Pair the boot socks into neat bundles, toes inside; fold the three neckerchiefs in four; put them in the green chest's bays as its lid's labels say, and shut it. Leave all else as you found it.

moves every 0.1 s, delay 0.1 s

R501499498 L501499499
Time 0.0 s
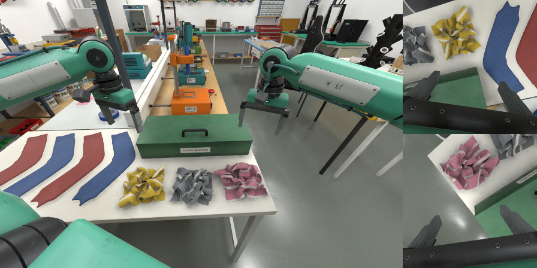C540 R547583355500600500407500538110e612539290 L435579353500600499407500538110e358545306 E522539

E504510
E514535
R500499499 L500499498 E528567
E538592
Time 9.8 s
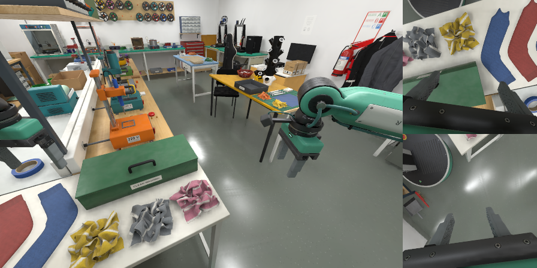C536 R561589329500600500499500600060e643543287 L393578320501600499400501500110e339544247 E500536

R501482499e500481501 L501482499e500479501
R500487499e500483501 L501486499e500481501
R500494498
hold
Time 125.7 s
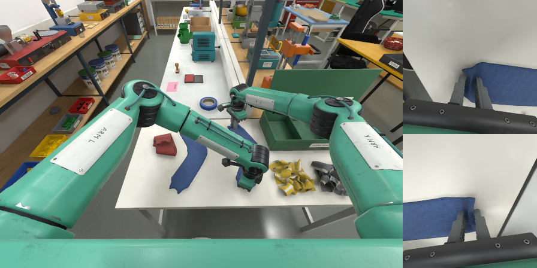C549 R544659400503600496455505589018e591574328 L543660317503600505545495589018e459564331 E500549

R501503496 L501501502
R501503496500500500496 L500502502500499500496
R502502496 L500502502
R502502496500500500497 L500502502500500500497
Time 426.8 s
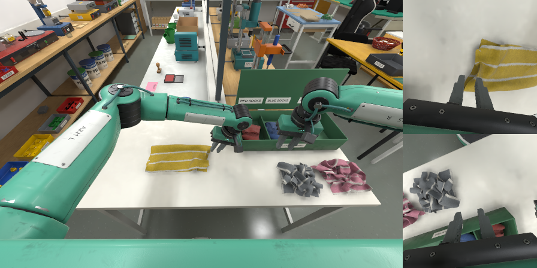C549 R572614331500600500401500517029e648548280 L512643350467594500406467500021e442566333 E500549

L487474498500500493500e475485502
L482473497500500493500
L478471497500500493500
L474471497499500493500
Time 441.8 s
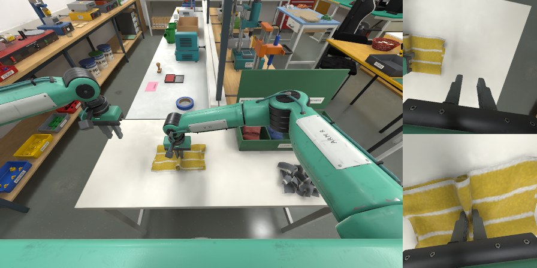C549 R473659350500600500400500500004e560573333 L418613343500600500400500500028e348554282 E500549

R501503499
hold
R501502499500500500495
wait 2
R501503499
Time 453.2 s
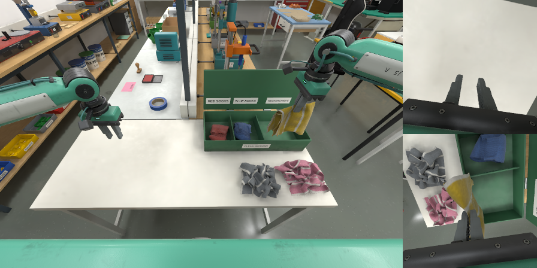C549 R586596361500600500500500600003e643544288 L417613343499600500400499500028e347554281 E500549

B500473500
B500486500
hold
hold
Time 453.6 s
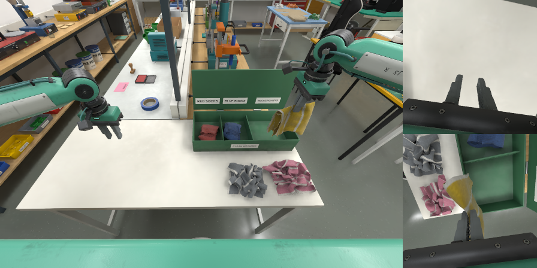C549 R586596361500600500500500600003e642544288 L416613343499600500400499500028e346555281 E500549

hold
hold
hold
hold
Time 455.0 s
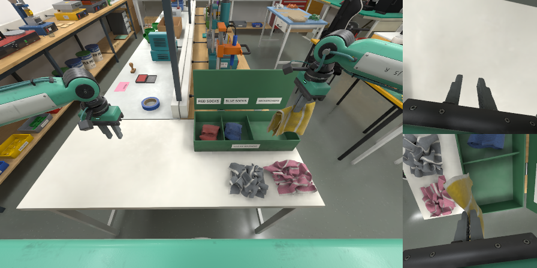C549 R587596361500600500500500600003e644544288 L417613343499600500400499500028e348555281 E500549

R497502491
R495503486
R494505482
R493507481
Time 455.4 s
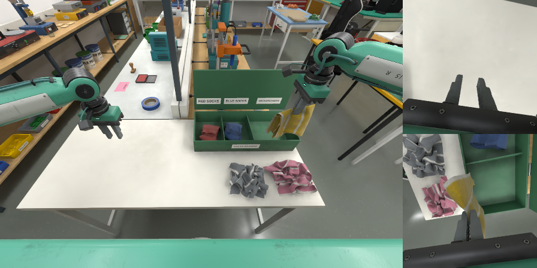C549 R585597358500600500499500600003e645544286 L417613343499600500400499500028e348555281 E500549

R492508481
R492508485
R493509489
R495511494
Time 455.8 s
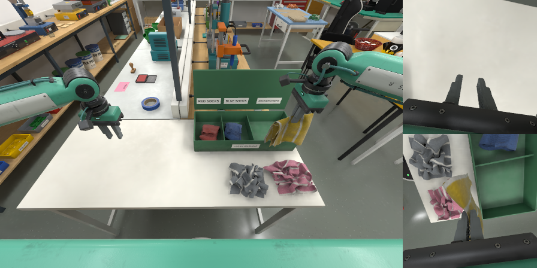C549 R582601351500600500500500600003e647546284 L417613343499600500400499500028e348555281 E500549

R496512498
R496513501
R496515502
R497515502
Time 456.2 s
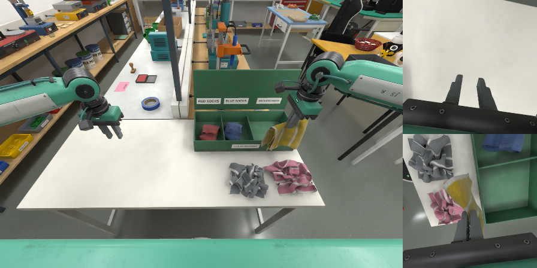C549 R580607350500600500500500600003e646548285 L417613343499600500400499500028e348555281 E500549

R498515503
R499514506e496501507
R500513508
R500511511
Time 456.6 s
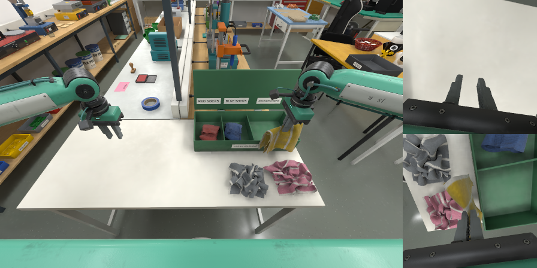C549 R579613352500600500500500600003e645550287 L417613343499600500400499500028e348555281 E500549

R500512513
R500513514
R500513514
R500513514
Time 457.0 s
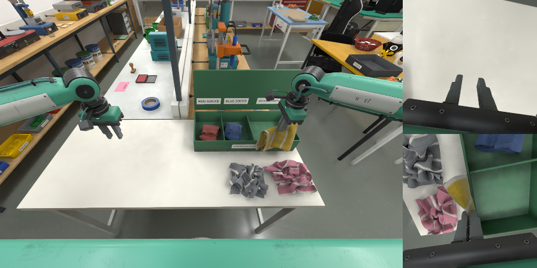C549 R579619358500600500500500600003e643551291 L417613343499600500400499500028e348555281 E500549

R500514514
R500515515
R500515515
R500516514
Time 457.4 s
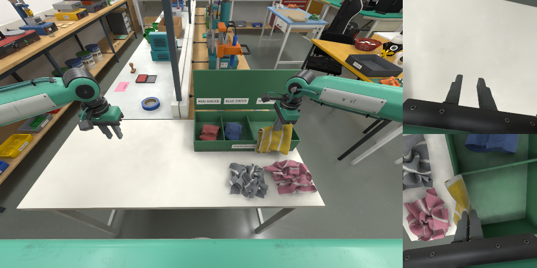C549 R579627365500600500499500600003e639554297 L417613343499600500400499500028e348555281 E500549

R500516514
R500517515
R500517516
R499518515
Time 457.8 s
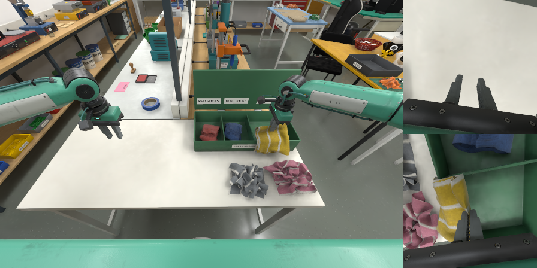C549 R579634372500600500500500600003e635558301 L417613343499600500400499500028e348555281 E500549

R500517514e487506514
R500514511
R500509508
R500504503
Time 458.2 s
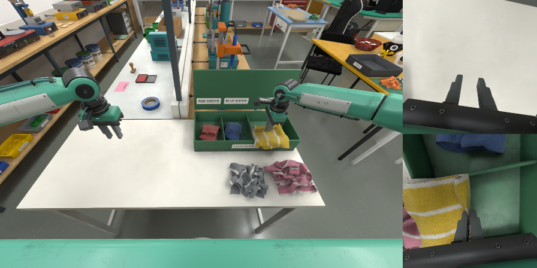C549 R579641378500600500499500600003e632559305 L417613343499600500400499500028e348554281 E500549

R500500500
hold
hold
hold
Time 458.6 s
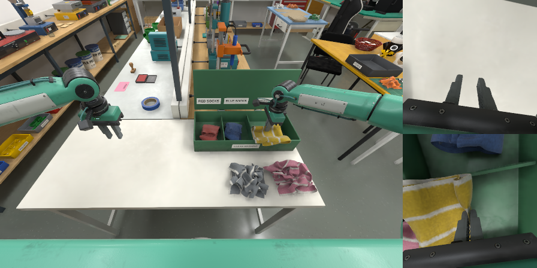C549 R579642379500600500499500600003e631560305 L417613343499600500400499500028e348554281 E500549

hold
hold
hold
hold
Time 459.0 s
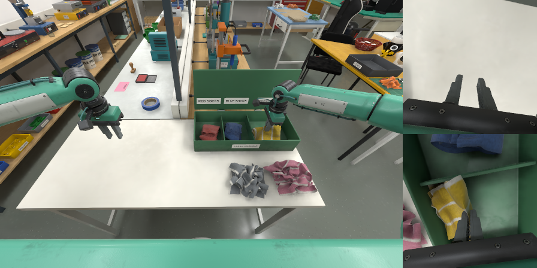C549 R579642379500600500499500600003e631560305 L417613343499600500400499500028e348554281 E500549

hold
hold
R501501502
R502504505502500500500
R503507508
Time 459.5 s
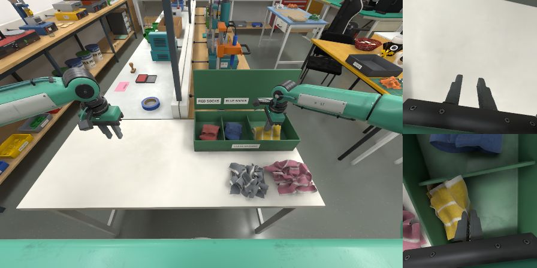C549 R579643380500600501499499600003e631561306 L417613343499600500400499500028e348554281 E500549

R504509511502501501500
R503509512503501501500
R502509511503500500500
R501508510503500500500
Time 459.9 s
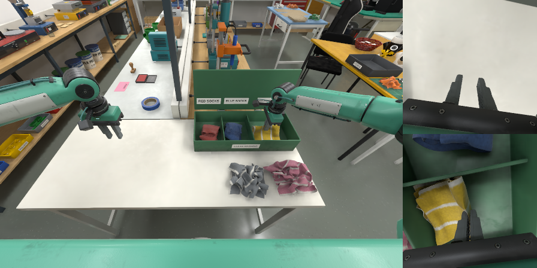C549 R581647384499600504500496600003e629563307 L417613343499600500400499500028e348554281 E500549

R501507509503500500500
R500506508503500500500
R500506508503500500500
R500505506503501500500
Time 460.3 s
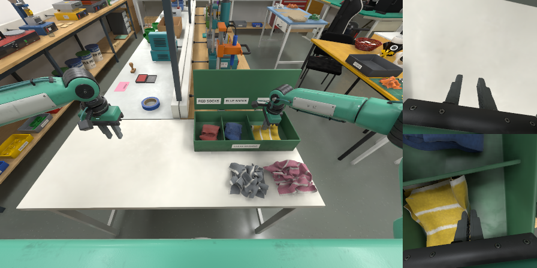C549 R581651389500600508500492600003e627565309 L417613343499600500400499500028e348554281 E500549

R500503504
hold
R500499500501500500500
hold
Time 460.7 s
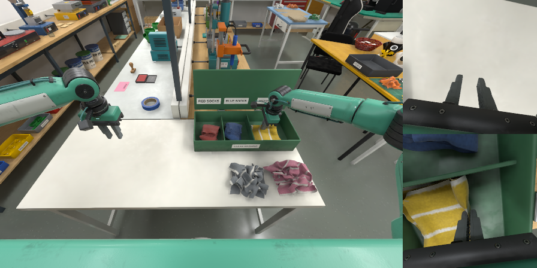C549 R581652391500600510500490600003e626566309 L417613343499600500400499500028e348554281 E500549

hold
R501500500502500500500
R502501502504500500500
R502501503505500500500
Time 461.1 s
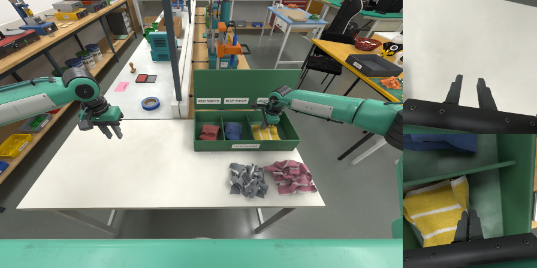C549 R581652391500599512500488599003e627566309 L417613343499600500400499500028e348554281 E500549

R502500503505500500510
R501500504505500500507
R500499504505500500515
R500499504505500500500
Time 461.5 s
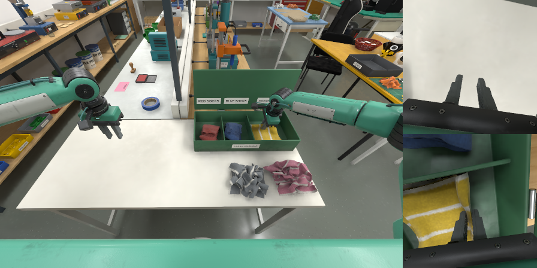C549 R581652393500598520500480598014e628566308 L417613343499600500400499500028e348554281 E500549

R500499504505500500514
R500499504505500500500
R500498504505500500500
R500498504505500500500
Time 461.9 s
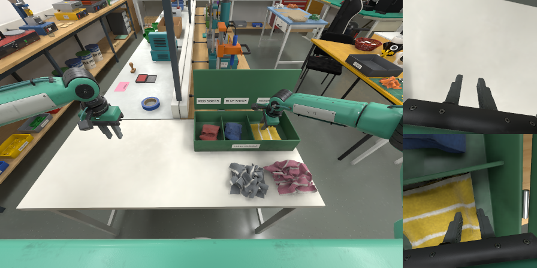C549 R581652396500596527500473596028e629566307 L417613343499600500400499500028e348554281 E500549

R500498505505500500500
R500498506505500500500
R500498506506500500500
R501498504506500500500
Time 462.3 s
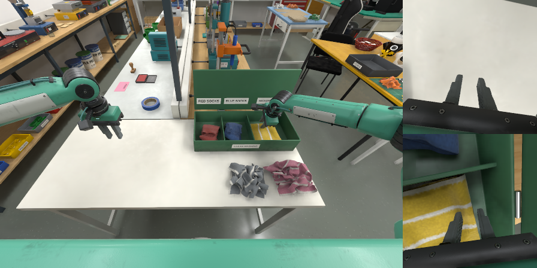C549 R581652398500594535500465594028e630567306 L417613343499600500400499500028e348554281 E500549

R501498503505500500500
R500494500502500500500
R499490497499500500500
R500483496498500500500
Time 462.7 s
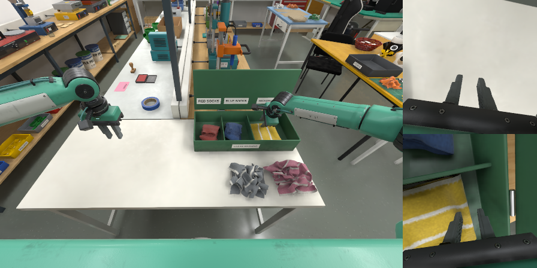C549 R581650399500593538500462593028e630567305 L417613343499600500400499500028e348554281 E500549

R500479494498500500500e502488499
R500477492498500500500
R501477491497500500500
R501477489495500500500
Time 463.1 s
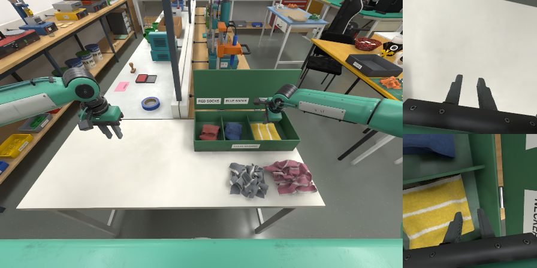C549 R581640396500594534500466594028e633561304 L417613343499600500400499500028e348554281 E500549

R500477486493500500500
R499476483491500500500
R500475480491500500500
R500476479491500500500
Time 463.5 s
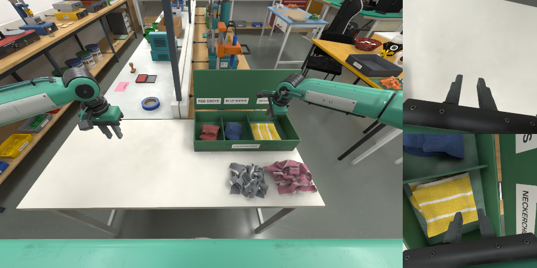C549 R581632391500597524500476597028e634558303 L417613343499600500400499500028e348554281 E500549

R500479480491500500500
R500484484491500500500
R500490488492500500500
R500495494495500500500
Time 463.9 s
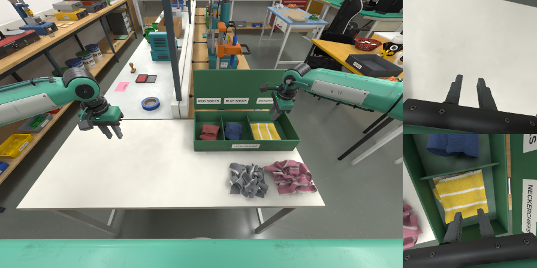C549 R581624383500599512500488599028e635554301 L417613343499600500400499500028e348554281 E500549

hold
hold
hold
hold
R500499495499500500500 L504500498500506500500
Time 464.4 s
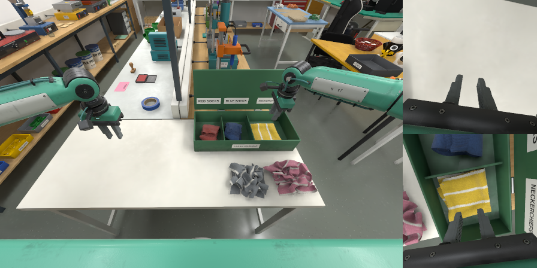C549 R581623383500600509500491600028e634553302 L417613343499600500400499500028e348554281 E500549

R500498490 L509500496500512500500
R500498484498500500500 L517501494500515500500
R499498478e506496493 L525502491500515500500
R499497473499500500500 L532503489500514500500
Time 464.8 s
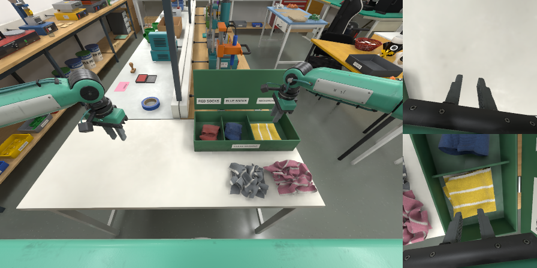C549 R581623376500600506500494600028e637552299 L424614341500600500402500520028e350555285 E500549

R498497468498500500500 L537504488500514500500
R498497464 L541504487500514500500
R498497462498500500500 L545505485500514500500e525499532
R498497461498500500500 L548506484500514500500e528499534
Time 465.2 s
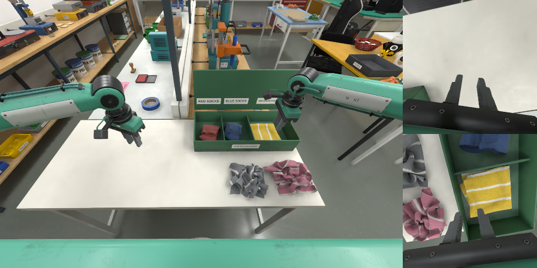C549 R580622362500600504500496600028e643552291 L442616336499600500408500540028e358555297 E500549

R497497461498500500500 L550506484500515500500e533502536
R497497461498500500500 L550506484500515499500e536505535
R497498462498500500500 L549507483500514499500e537505533
R496498465498499500500 L548507483500514499500e539505531
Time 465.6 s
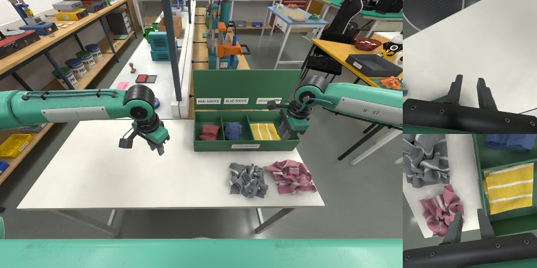C549 R579621345500600502500498600028e648552283 L464620329500600500419500559028e373557312 E500549

R496499468498499500500 L546507484500514500500e541506530
R496500472 L541507486500514500500e540505525
R496502474 L538508486501515499500e537504521
R495505473 L534510486500514499500
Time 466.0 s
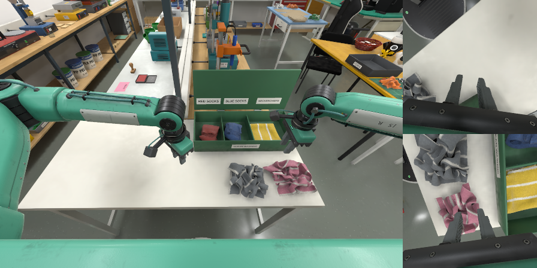C549 R577621333500600501499499600028e651553277 L483623323500600500434500575028e390558323 E500549

R493505473 L533510487500513500500
R493508472e502501494 L533512487500513500500
R493510473 L534515486500513500500
R492511473 L535517485500513499500
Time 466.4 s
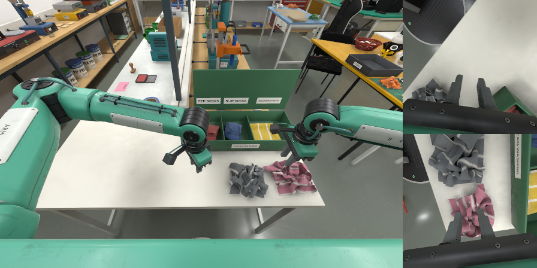C549 R574625322500600500499500600028e652554273 L498629317499600500450500587028e406562329 E500549

R492512473 L535518485500513499500
R492511475 L533517486500513500500
R493511476 L531518486500513500500
R493511478 L529517487500513499500
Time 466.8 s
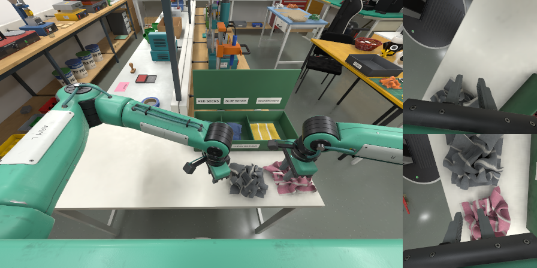C549 R571631311500600500499500600028e653557271 L512637311499600500468500595028e423568333 E500549

R493510481 L527516488500513499500
R494509484 L522513490501513500500
R496507487 L517511491501513500500
R496505490 L512508494500513500500e515502500
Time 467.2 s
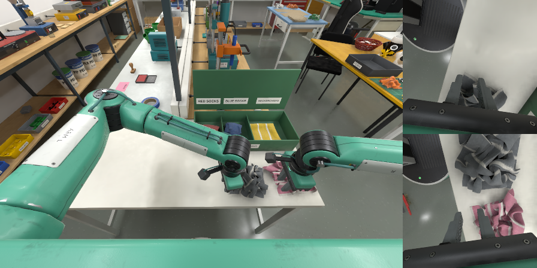C549 R569635304500600500499500600028e653559271 L523643307500600500488500599028e435572333 E500549

R497503494 L507504496500512500500e510499500
L503501498500508499500e504499500
L500500498
hold
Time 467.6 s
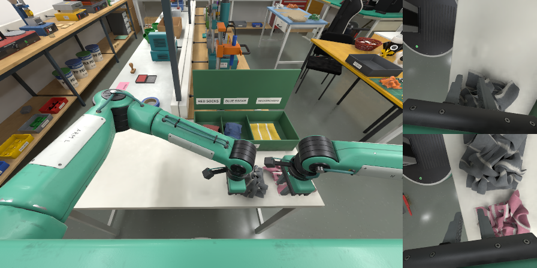C549 R569636303500600500499500600028e653559271 L525644306500600500500500600028e438571333 E500549

hold
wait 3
L498499499
hold
hold
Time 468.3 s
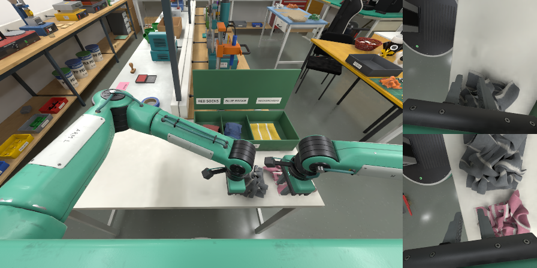C549 R569636303500600500499500600028e653559271 L525644306500600500500500600028e437571333 E500549

R499499498
hold
L500501499
L502505499501500500500
L503509498502500500500
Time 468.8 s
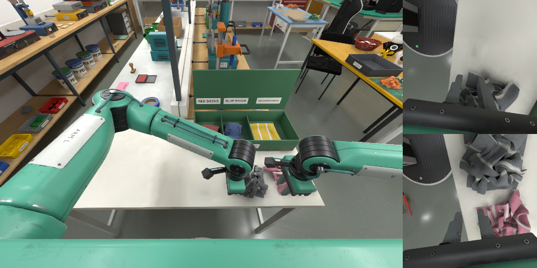C549 R569636303500600500499500600028e653559271 L525645306500600500500500600028e438572333 E500549

L505513498502500500500
L505515498502500500497
L504516498502500500497
L503515499
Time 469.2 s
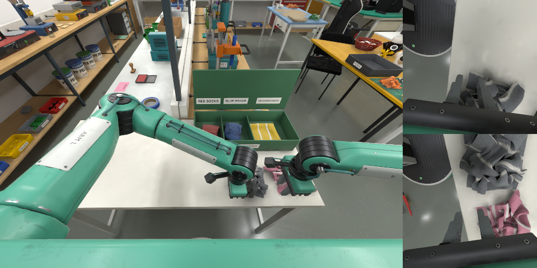C549 R569636303500600500499500600028e653559271 L527651306500600503500497600025e441576332 E500549

L502514501
L500512502
L499509501
L499505501
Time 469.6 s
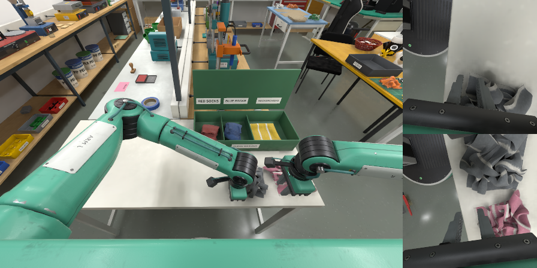C549 R569636303500600500499500600028e653559271 L528657306500600503500497600025e442579331 E500549

L500502500
hold
hold
hold
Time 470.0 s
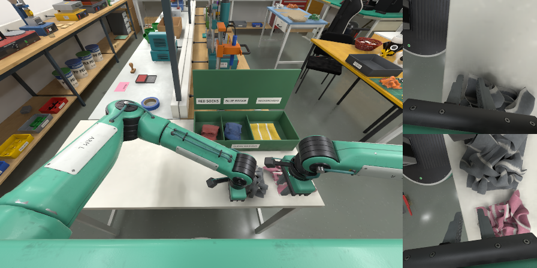C549 R569636303500600500499500600028e653559271 L528658307500600504500496600025e442579331 E500549

hold
L499500499
L499501499
L499502499
L499502499
L499502499
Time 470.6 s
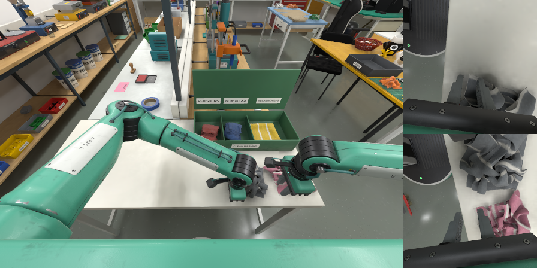C549 R569636303500600500499500600028e653559271 L528659307500600504500496600025e442580331 E500549

L499502499
hold
hold
hold
L499501499
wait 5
L499502500500500500497
hold
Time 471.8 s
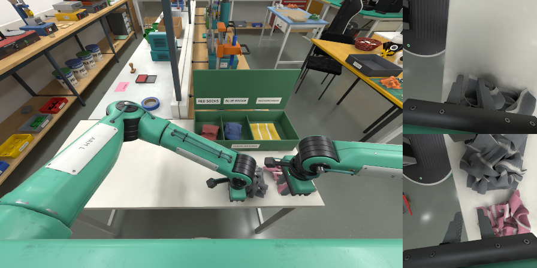C549 R569636303500600500499500600028e653559271 L528659307500600504500496600022e442580331 E500549

L499501501500500500497
hold
L498501501500500500497
L498501502
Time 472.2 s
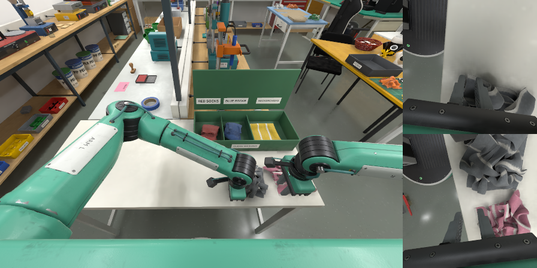C549 R569636303500600500499500600028e653559271 L528659308500600504500496600016e442580331 E500549

L499502501500500500496
L499501501
L499501501500499500497
L499502502
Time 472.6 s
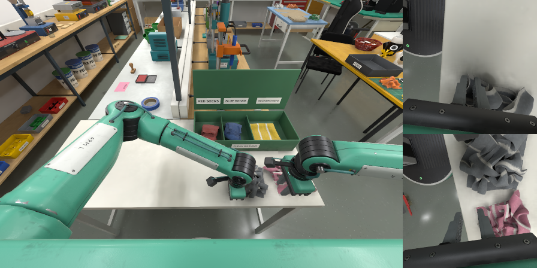C549 R569636303500600500499500600028e653559271 L528659308500600504500496600009e442580331 E500549

L498502501500500500497
L498501501
L498501501500500500504
L499502502
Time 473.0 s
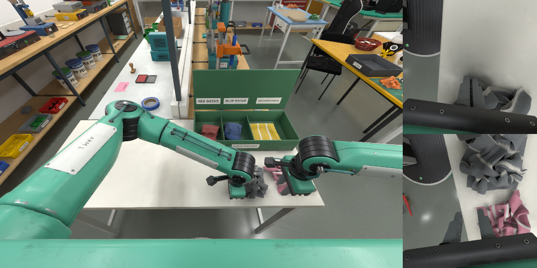C549 R569636303500600500499500600028e653559271 L528659309500600504500496600003e441580331 E500549

L499501501500500500495
hold
hold
L498502500
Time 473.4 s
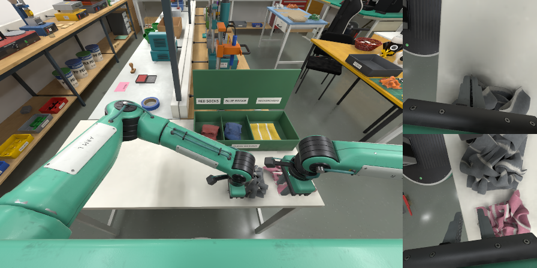C549 R569636303500600500499500600028e653559271 L528659310500600504500496600002e441580332 E500549

hold
hold
L499501500
hold
hold
L498502499
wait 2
L498497499499500500500
L497494499498500501500
L496489500
